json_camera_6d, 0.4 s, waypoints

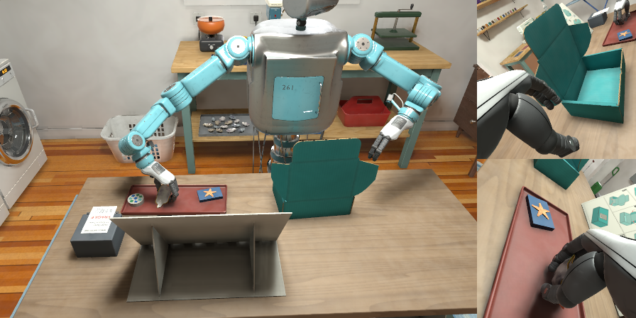R -252 129 1196, 0 82 57, 89 26 -38, 22, tips 16 28 123, 21 63 124, 4 67 124. L 464 -23 1133, -25 77 59, 63 -34 70, 60, tips 15 -9 125, 21 -84 125, 4 -84 125. Base. Camera 1592, 0 -82 -57
{"right": {"position": [-0.252, 0.129, 1.196], "rotation": [0.460, -0.504, 0.731, 0.888, 0.257, -0.381], "gripper": 0.022, "thumb": [0.016, 0.028, 0.123], "index": [0.021, 0.063, 0.124], "middle": [0.004, 0.067, 0.124]}, "left": {"position": [0.464, -0.023, 1.133], "rotation": [-0.735, -0.546, 0.403, 0.632, -0.336, 0.698], "gripper": 0.060, "thumb": [0.015, -0.009, 0.125], "index": [0.021, -0.084, 0.125], "middle": [0.004, -0.084, 0.125]}, "base": [0.000, 0.000, 0.000]}

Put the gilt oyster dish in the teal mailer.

{"right": {"position": [-0.240, 0.098, 1.174], "rotation": [0.462, -0.503, 0.730, 0.887, 0.258, -0.383], "gripper": 0.018, "thumb": [0.015, 0.029, 0.123], "index": [0.021, 0.061, 0.124], "middle": [0.004, 0.064, 0.125]}, "left": {"position": [0.464, -0.022, 1.133], "rotation": [-0.733, -0.547, 0.405, 0.634, -0.333, 0.698], "gripper": 0.059, "thumb": [0.015, -0.010, 0.124], "index": [0.021, -0.084, 0.125], "middle": [0.004, -0.084, 0.125]}, "base": [0.000, 0.000, 0.000]}
